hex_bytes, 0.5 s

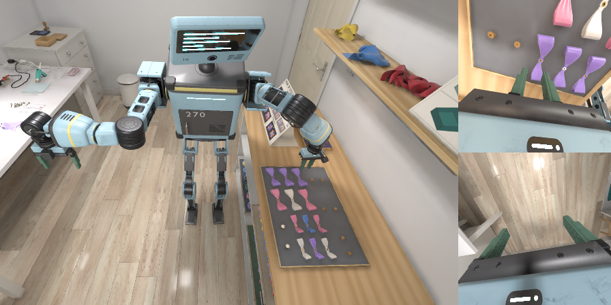R -624 742 645, 0 100 0, 100 0 6, 110. L 483 876 843, -1 100 0, -99 -1 -16, 30. Base. Camera 969, 6 69 72, 100 -8 0

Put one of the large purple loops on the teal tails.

8008008008008008000008478AF9DC7FB7FC779BB3800800800
